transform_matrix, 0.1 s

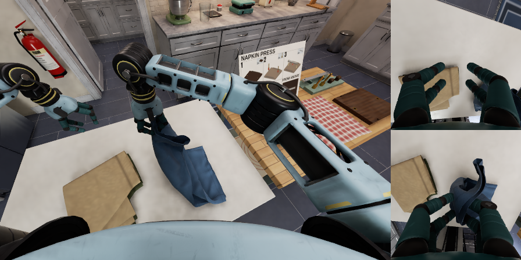R 397 148 255, -4 8 -100, 42 -90 -9, 1, tips 19 -10 128, 19 7 129, -19 8 129, -19 -7 129. L 457 436 209, 10 -14 -98, 57 -81 18, 38, tips 19 27 131, 19 -27 131, -19 -27 131, -19 27 131. Base. Head 0 54. Camera 127 2 621, 58 0 -81, 0 -100 0
right matrix: 0.905 0.424 -0.036 0.397 0.426 -0.901 0.078 0.148 0.001 -0.086 -0.996 0.255; gripper: 0.001; thumb: 0.019 -0.010 0.128; index: 0.019 0.007 0.129; middle: -0.019 0.008 0.129; ring: -0.019 -0.007 0.129
left matrix: 0.819 0.565 0.102 0.457 0.574 -0.806 -0.145 0.436 0.000 0.177 -0.984 0.209; gripper: 0.038; thumb: 0.019 0.027 0.131; index: 0.019 -0.027 0.131; middle: -0.019 -0.027 0.131; ring: -0.019 0.027 0.131
base: 0.000 0.000 0.000
head: 0.000 0.949

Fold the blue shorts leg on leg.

right matrix: 0.885 0.463 -0.040 0.385 0.465 -0.882 0.080 0.161 0.002 -0.089 -0.996 0.255; gripper: 0.000; thumb: 0.019 0.010 0.117; index: 0.019 -0.023 0.108; middle: -0.019 -0.022 0.108; ring: -0.019 0.023 0.107
left matrix: 0.819 0.565 0.102 0.456 0.574 -0.806 -0.145 0.437 0.000 0.178 -0.984 0.208
base: 0.004 0.002 -0.028
head: -0.002 0.948
